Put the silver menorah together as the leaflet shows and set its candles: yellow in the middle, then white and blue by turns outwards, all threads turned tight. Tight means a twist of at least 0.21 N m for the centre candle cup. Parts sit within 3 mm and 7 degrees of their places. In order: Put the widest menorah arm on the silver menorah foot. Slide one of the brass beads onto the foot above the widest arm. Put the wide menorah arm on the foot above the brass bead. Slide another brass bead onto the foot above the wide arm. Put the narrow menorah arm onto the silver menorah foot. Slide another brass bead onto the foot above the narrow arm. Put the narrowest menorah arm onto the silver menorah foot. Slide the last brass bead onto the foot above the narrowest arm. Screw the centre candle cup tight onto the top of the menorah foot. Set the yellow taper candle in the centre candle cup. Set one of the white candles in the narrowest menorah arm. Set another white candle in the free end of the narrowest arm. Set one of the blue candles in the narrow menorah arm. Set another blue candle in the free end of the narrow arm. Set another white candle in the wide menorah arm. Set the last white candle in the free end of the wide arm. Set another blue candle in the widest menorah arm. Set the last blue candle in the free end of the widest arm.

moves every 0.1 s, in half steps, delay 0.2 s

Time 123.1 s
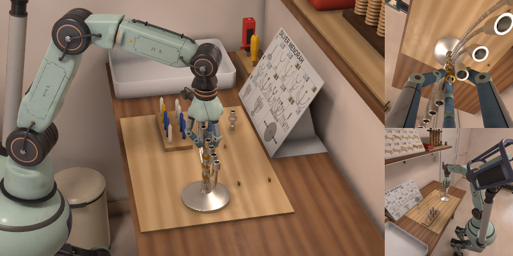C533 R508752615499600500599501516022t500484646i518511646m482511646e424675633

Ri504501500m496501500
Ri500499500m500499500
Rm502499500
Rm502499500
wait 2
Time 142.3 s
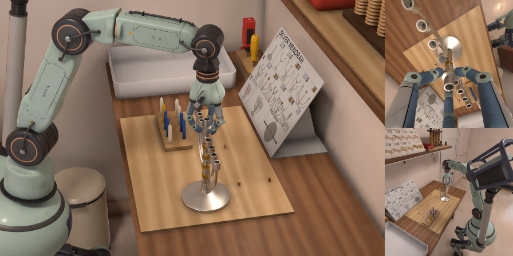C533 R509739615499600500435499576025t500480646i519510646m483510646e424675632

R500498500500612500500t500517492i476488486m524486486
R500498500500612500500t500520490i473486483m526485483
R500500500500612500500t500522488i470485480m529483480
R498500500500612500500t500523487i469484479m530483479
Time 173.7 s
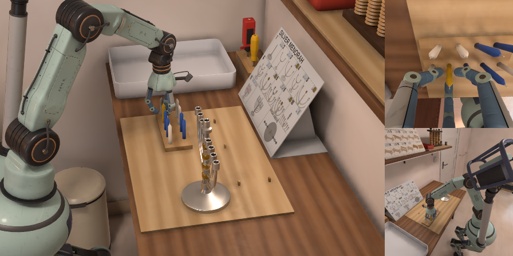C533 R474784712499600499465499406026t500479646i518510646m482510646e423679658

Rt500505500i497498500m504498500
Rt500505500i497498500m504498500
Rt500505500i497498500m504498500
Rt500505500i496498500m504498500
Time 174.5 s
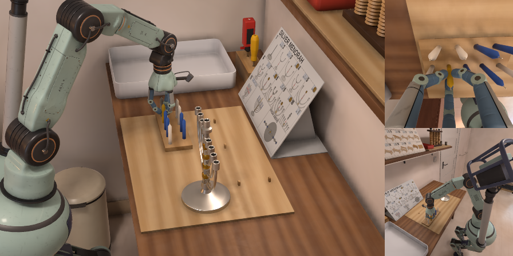C533 R475784712499600499465499406009t500489647i512507647m489507647e423679658

hold
hold
hold
R500478500
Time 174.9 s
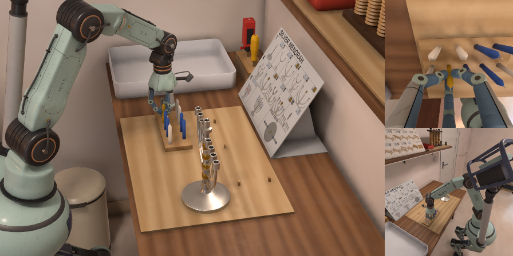C533 R475784712499600499465499406007t500490646i512506646m491506646e423679658

R500456498
R501436494
R504422489
R509410476
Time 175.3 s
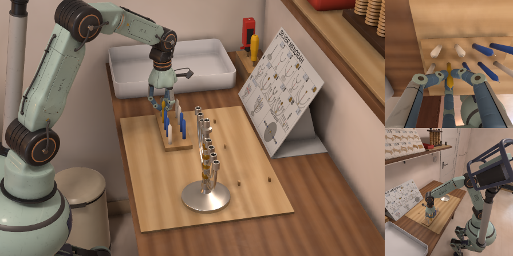C533 R475779712499600499465499406007t500490646i512506646m491506646e421678657

R514406460500500500500
R518408443
R523416434
R527426427
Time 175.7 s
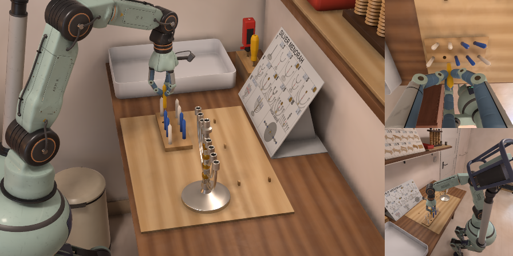C533 R477761707500600499464499407007t500490646i512506646m491506646e416674650

R530430418
R531438414
R532442411
R534446409
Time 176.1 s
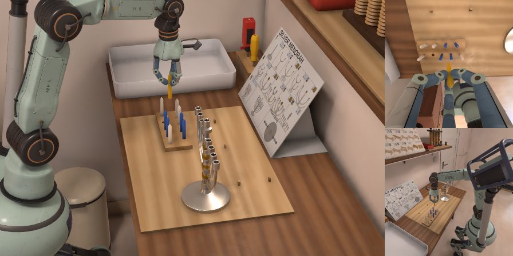C533 R482744691499600500464500407007t500490646i512506646m491506646e411671643

R533450407
R535454405
R535456405
R534460403
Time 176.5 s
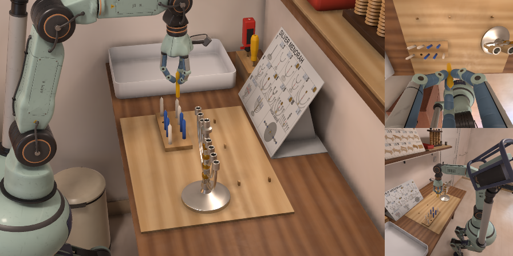C533 R489732671499600500464500407007t500490646i512506646m491506646e408670640

R534462403
R536464402
R536466402
R536468400
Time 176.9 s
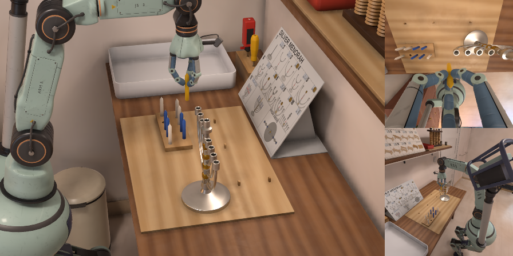C533 R496722650499600500464500407007t500490646i512506646m491506646e411671638

R536470402
R536474409
R531480416
R520494441
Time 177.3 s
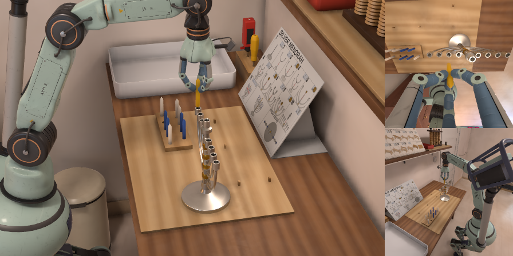C533 R504715629499600501464500407007t500490646i512506646m491506646e420674635

R512506469500500498500
R504506489
hold
hold
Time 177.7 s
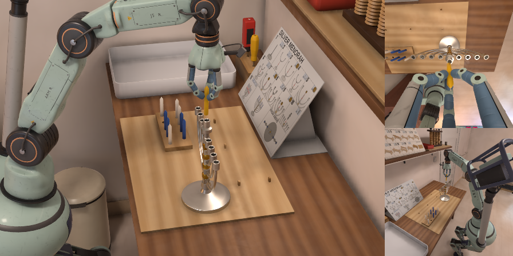C533 R509713615499600501464500407007t500490646i512506646m491506646e428677631

hold
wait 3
R500504500
R500508502498500500500
R500510502
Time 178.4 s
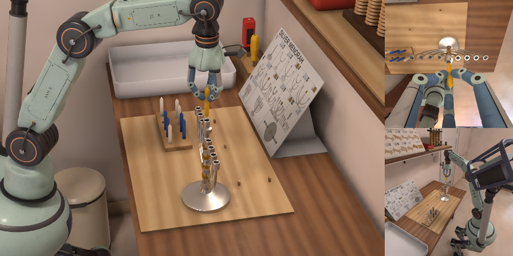C533 R509714615500600500464500407007t500490646i512506646m491506646e427677631

R500510500
R500512500
R500512500
R500512500i487494492
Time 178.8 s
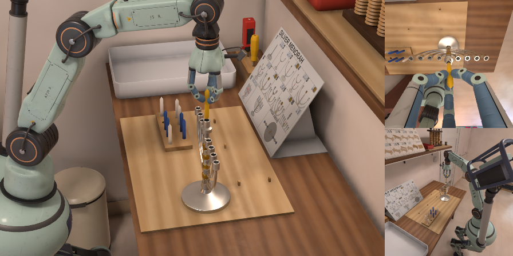C533 R509716615500600499464499407007t500490646i512506646m491505646e427677631

R500512500
R500512500
R500512500
R500510500
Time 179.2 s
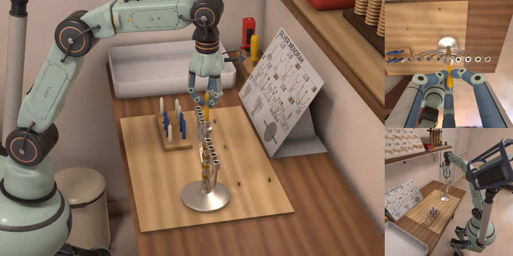C533 R509718615500600499464499407007t500490646i511506645m490505646e426676632

R500510500
R500512500
R500508500
hold
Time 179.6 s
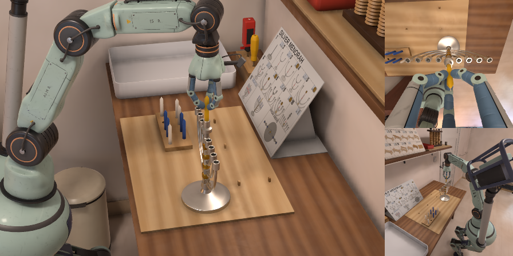C533 R509721615500600499464499407007t500490646i511506645m490505646e425676632

hold
Rt500506498i492496496m508496496
Rt500501499i498499499m502499499
Rt500498500i501501500m499501500
Rt500496500i503502500m497502500
Rt500496500i503502500m497502500
hold
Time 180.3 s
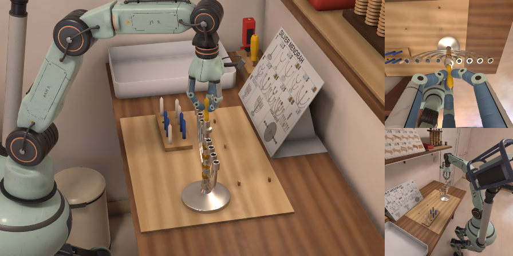C533 R509721615500600499464499407009t500489646i512507646m489506646e425676632

Rt500497500i500500501m498501500
Ri500500501m498501500
Rt500498500
hold
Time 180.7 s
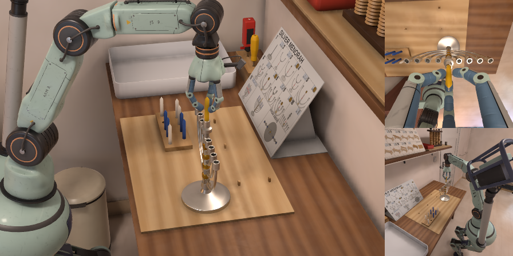C533 R509722615500600499464499407016t500484646i515508646m486508646e425676632

Ri500501500
hold
hold
Ri501500500
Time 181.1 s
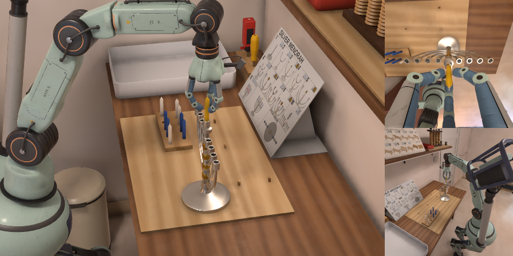C533 R509722615500600499464499407019t500483646i515508647m485509646e425676632

hold
hold
R500478500
R498452502t500496501i503502500m496502501
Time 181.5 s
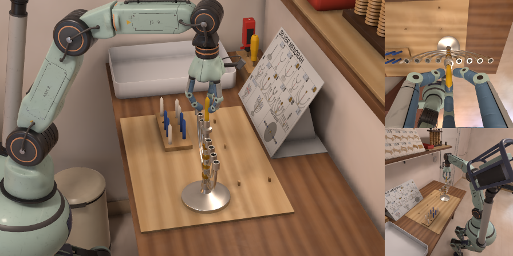C533 R509722615500600499464499407019t500483646i515509647m485509646e425676632

R496434511
R490436522500502500500t500497500m497502500
R481464543
R471496564500504500500
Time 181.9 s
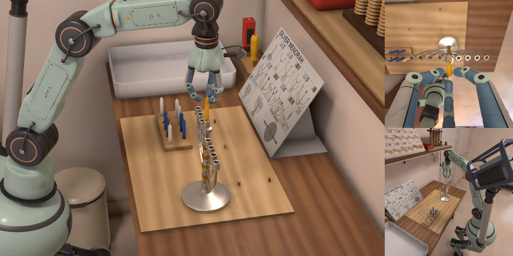C533 R508713616500600499464499407025t500480647i518510647m483510647e427677631

R467530577
R466552579
R467566577502504502500
R467572575
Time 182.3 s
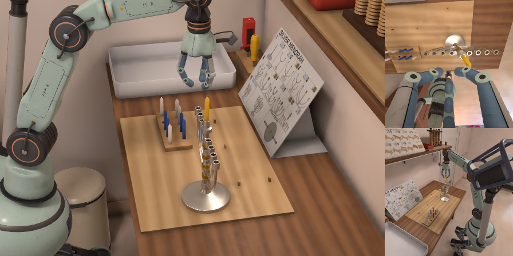C533 R503711629500600499462499407027t500479646i519511647m481511646e420674635

R470576570502504500500
R470576568
R470576568500502500500
R471576567500504500500
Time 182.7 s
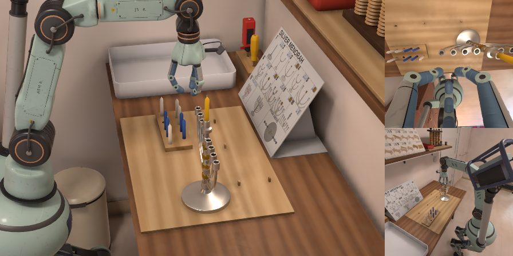C533 R496726645499600499460499408027t500479646i519511647m481511646e410670638

R471580567502504500500
R471580567
R473578565502502500500
R473580563502504500500
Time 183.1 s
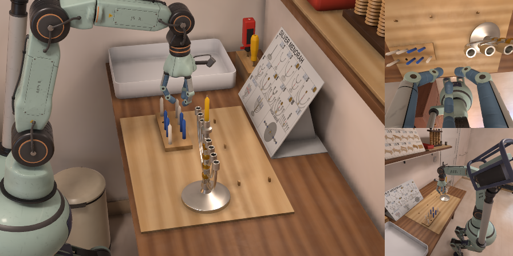C533 R490743659500600499458499409027t500479646i519511647m481511646e406669638

R474582561
R475580556500504500500
R481574543
R489562525
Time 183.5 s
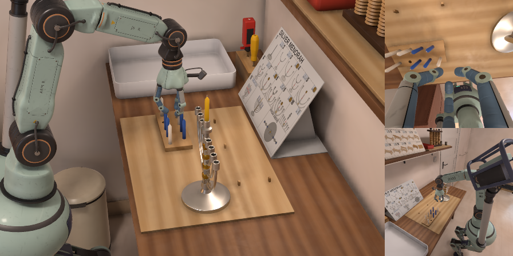C533 R484761673500600499456499410027t500479646i519511647m481511646e409670640

R496558511
R499556504
R500550500
R500540500502500500500
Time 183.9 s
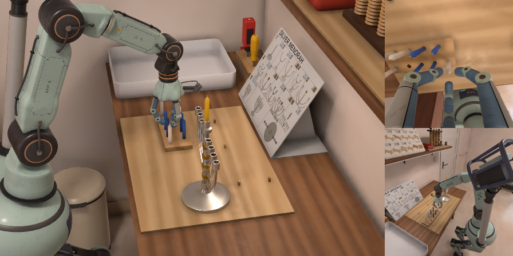C533 R481776680500600499455499411027t500479646i519511647m481511646e414672644

R500522500
hold
hold
hold
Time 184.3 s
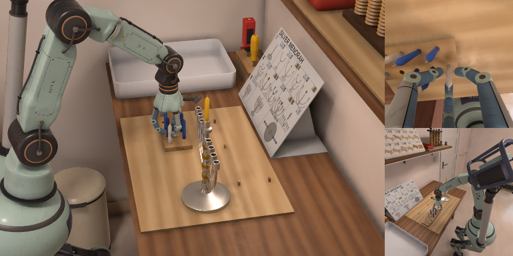C533 R481784680500600499455499411027t500479646i519511647m481511646e417674645

hold
R500500498
Rt500504500i495497500m504498500
hold
Rt500504500i495497500m504498500
Rt500504500i495497499m504497500
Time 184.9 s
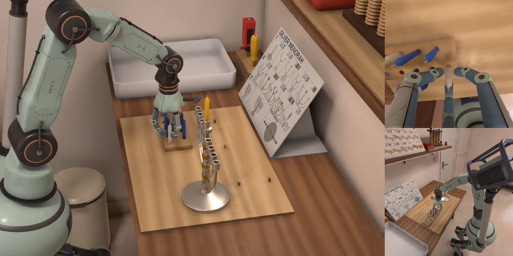C533 R481784680500600500455500411023t500481646i517510647m483510646e417673645

Rt500504500i495497500m504497500
Rt500504500i495497500m504497500
Rt500504500i496497500m504498500
Rt500501500i499499500m502499500
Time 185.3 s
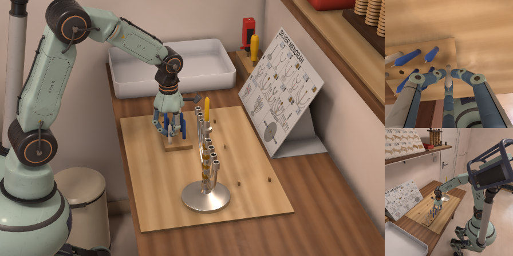C533 R481784680500600499455499411011t500486646i511506647m488507647e417673645

Rt500503498i494497496m505497497
R500500500t500507496i489494493m510494494
Rt500511494i486492491m514492491
Rt500510495
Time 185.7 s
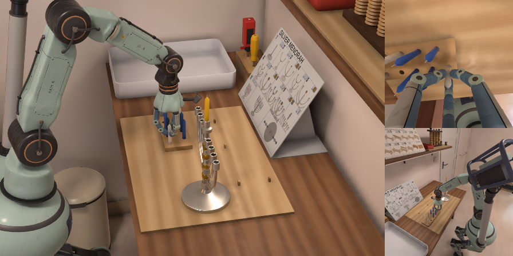C533 R481784680500600499455499411008t500487646i509505647m489506647e417673645

hold
hold
R500478500
R500456498
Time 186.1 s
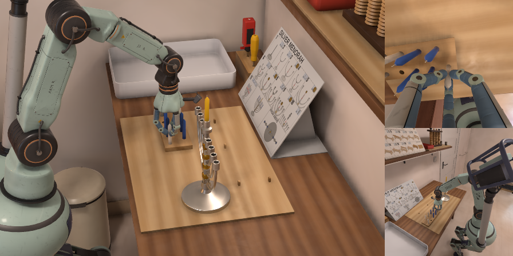C533 R481784680500600499455499411007t500488646i509505646m490506646e417673645

R496440489500504500500
R492432473500508500500
R487428448500510500500
R484428426500512500500
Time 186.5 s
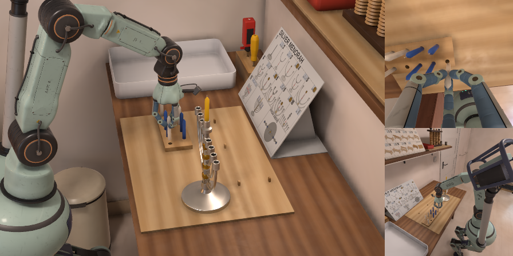C533 R480774678500600500453500412007t500488646i509505646m490506646e413672643

R486430417500514500500
R490430416498514502500
R496428415498514502500
R502428416498514500500
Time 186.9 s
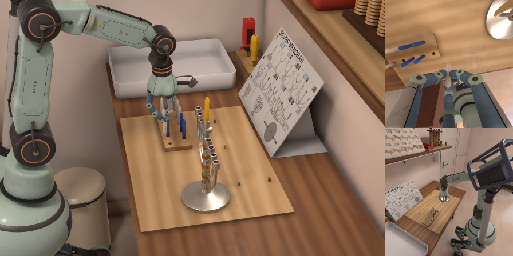C533 R477758662500600500445501416007t500488646i509505646m490506646e400668637

R509428418498512500500
R518426421498512500500
R526426421498514500500
R531426424498514500500
